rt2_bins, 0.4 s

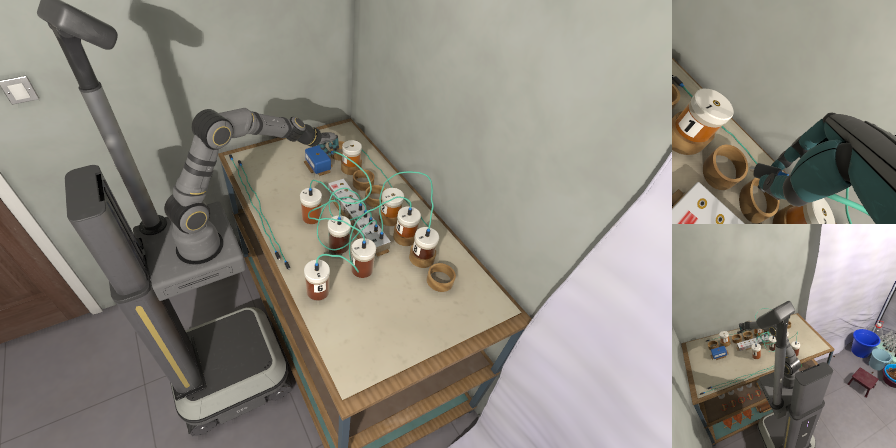R 609 157 231, 26 2 -97, 97 2 26, 3, tips 16 27 105, 13 48 106, 5 38 52. Base. Camera 70 -984 1187, 30 62 -73, 90 -43 0

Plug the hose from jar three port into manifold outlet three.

0 152 65 152 90 120 101 255 129 137 124 130 120 123 128 128 128 128 128 128
